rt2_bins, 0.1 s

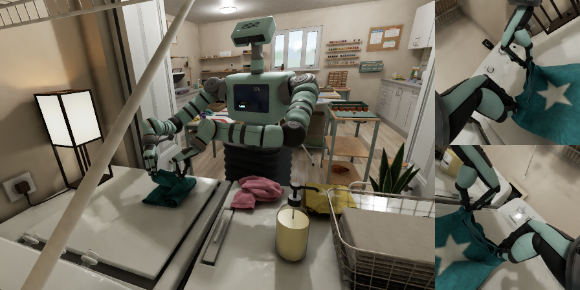R 583 -148 104, 16 22 -96, 79 56 26, 0, tips 13 28 105, 18 41 105, 4 40 106. L 550 -48 103, 23 -6 -97, -91 35 -24, 0, tips 12 -27 103, 17 -32 102, 3 -36 104. Base. Camera 1011 471 470, -75 -56 -35, -58 82 -6

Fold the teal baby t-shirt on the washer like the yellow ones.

0 132 129 124 129 130 127 255 128 128 128 128 128 128 128 128 128 132 129 124 128 128 128 255 128 128 128 128 128 128 128 128 128 128 128 128
